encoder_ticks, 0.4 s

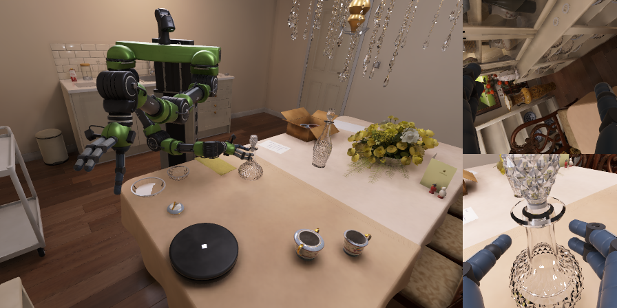R joints -68 29 75 75 -81 26, 166 485 150, -25 93 -28, 97 26 0, 66, tips 0 -42 145, 12 41 147, -12 41 147. L joints -6 79 43 -4 -108 5, 906 155 412, 82 3 -58, -58 3 -81, 126, tips 0 75 145, 12 -74 147, -12 -74 147. Torso joints 500. Camera 1352 495 735, -89 -8 -45, -11 99 5
1273,2375,2896,2903,1122,2343,66,0,-42,145,12,41,147,-12,41,147,1975,2952,2536,1997,821,2102,126,0,75,145,12,-74,147,-12,-74,147,500

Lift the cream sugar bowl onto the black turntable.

1316,2294,3052,2908,1063,2407,48,0,-30,145,12,29,147,-12,29,147,1980,2902,2619,1987,809,2149,125,0,69,147,12,-70,149,-12,-70,149,499
